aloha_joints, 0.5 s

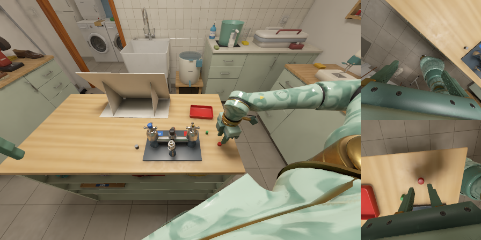R joints 92 82 -110 131 -132 85 -44, 320 -351 64, 1 0 -100, -95 32 -1, 33. L joints 102 63 -77 114 150 -133 102, 413 303 281, 0 0 -100, 0 -100 0, 110. Torso joints 354. Base. Head -27 48. Camera 130 -36 539, 59 -30 -75, -45 -89 0
[1.784, 1.099, -1.348, 1.995, 2.611, -2.327, 1.786, 1.00, 1.597, 1.431, -1.919, 2.286, -2.310, 1.488, -0.774, 0.30, 0.354, 0.000, 0.000, 0.000, -0.470, 0.842]

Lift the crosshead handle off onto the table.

[1.788, 1.099, -1.349, 1.994, 2.615, -2.330, 1.787, 1.00, 1.900, 1.290, -1.844, 2.331, -2.133, 1.789, -0.713, 0.65, 0.353, 0.000, 0.000, 0.000, -0.470, 0.842]
